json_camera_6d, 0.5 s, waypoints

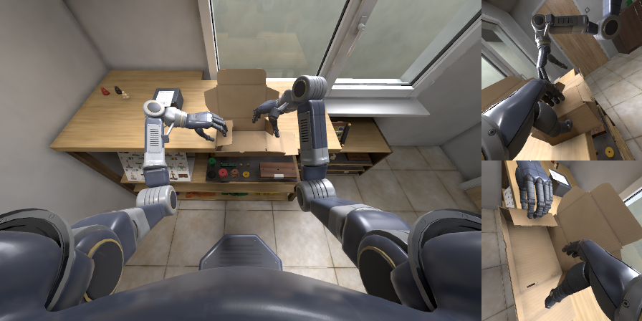R 99 -134 645, 2 56 83, -69 -59 42, 96, tips 15 -13 122, 21 105 124, 4 107 125, -12 108 121, -27 102 103. L -94 -99 658, 50 42 76, -86 32 40, 46, tips 15 -17 124, 21 -77 126, 4 -78 125, -12 -77 121, -28 -80 109. Base. Head 0 58. Camera 1377, 0 -53 -85
{"right": {"position": [0.099, -0.134, 0.645], "rotation": [-0.724, 0.583, -0.369, -0.690, -0.592, 0.418], "gripper": 0.096, "thumb": [0.015, -0.013, 0.122], "index": [0.021, 0.105, 0.124], "middle": [0.004, 0.107, 0.125], "ring": [-0.012, 0.108, 0.121], "little": [-0.027, 0.102, 0.103]}, "left": {"position": [-0.094, -0.099, 0.658], "rotation": [0.076, 0.850, -0.522, -0.861, 0.320, 0.395], "gripper": 0.046, "thumb": [0.015, -0.017, 0.124], "index": [0.021, -0.077, 0.126], "middle": [0.004, -0.078, 0.125], "ring": [-0.012, -0.077, 0.121], "little": [-0.028, -0.080, 0.109]}, "base": [0.000, 0.000, 0.000], "head": [0.001, 1.012]}

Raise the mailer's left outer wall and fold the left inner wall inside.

{"right": {"position": [0.117, -0.133, 0.643], "rotation": [-0.926, 0.319, -0.200, -0.376, -0.768, 0.519], "gripper": 0.096, "thumb": [0.015, -0.021, 0.119], "index": [0.021, 0.114, 0.120], "middle": [0.004, 0.114, 0.121], "ring": [-0.013, 0.114, 0.117], "little": [-0.028, 0.112, 0.097]}, "left": {"position": [-0.094, -0.096, 0.663], "rotation": [0.079, 0.845, -0.529, -0.869, 0.319, 0.379], "gripper": 0.044, "thumb": [0.015, -0.017, 0.124], "index": [0.021, -0.078, 0.126], "middle": [0.003, -0.074, 0.126], "ring": [-0.012, -0.078, 0.121], "little": [-0.028, -0.080, 0.109]}, "base": [0.000, 0.000, 0.000], "head": [-0.002, 1.010]}
